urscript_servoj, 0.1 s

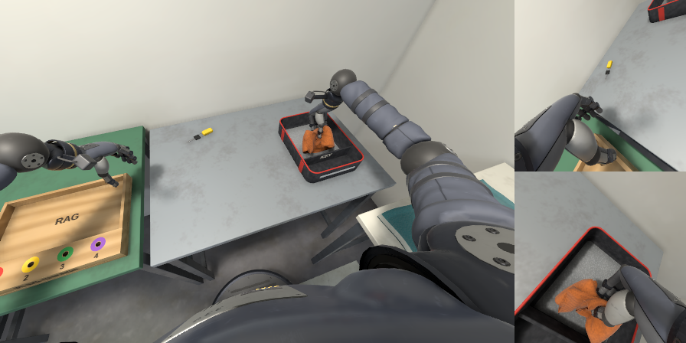R joints 54 46 -45 70 60 -83 8, 594 -390 84, -39 -3 -92, 92 7 -39, 7, tips 11 29 125, 22 51 126, 3 51 127, -13 48 122, -28 49 110. L joints 75 70 -82 109 73 -50 17, 532 289 152, -2 0 -100, -90 44 2, 70, tips 15 -5 125, 21 -89 125, 4 -89 125, -12 -89 121, -28 -91 109. Torso joints 707. Head -15 55. Camera 120 -19 607, 55 -15 -82, -26 -97 0
servoj([0.9378, 0.8110, -0.7818, 1.2228, 1.0404, -1.4481, 0.1386]) # right
rq_move(238) # right
set_thumb([0.011, 0.029, 0.125]) # right
set_index([0.022, 0.051, 0.126]) # right
set_middle([0.003, 0.051, 0.127]) # right
set_ring([-0.013, 0.048, 0.122]) # right
set_little([-0.028, 0.049, 0.110]) # right
servoj([1.3020, 1.2233, -1.4333, 1.9111, 1.2785, -0.8813, 0.2961]) # left
rq_move(70) # left
set_thumb([0.015, -0.005, 0.125]) # left
set_index([0.021, -0.089, 0.125]) # left
set_middle([0.004, -0.089, 0.125]) # left
set_ring([-0.012, -0.089, 0.121]) # left
set_little([-0.028, -0.091, 0.109]) # left
set_torso([0.707])
set_head([-0.2587, 0.9595])

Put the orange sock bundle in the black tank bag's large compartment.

servoj([0.9309, 0.7624, -0.7929, 1.1232, 1.0169, -1.3851, 0.0956]) # right
rq_move(255) # right
set_thumb([0.017, 0.053, 0.118]) # right
set_index([0.020, 0.040, 0.121]) # right
set_middle([0.004, 0.042, 0.122]) # right
